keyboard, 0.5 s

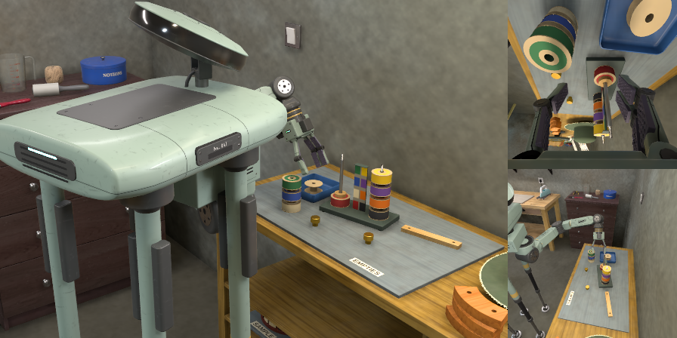R 173 724 1844, 39 87 -32, 64 -1 77, 74. Base. Camera 866, 0 37 93, 100 0 0

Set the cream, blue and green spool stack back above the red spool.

> a93 f17 w16
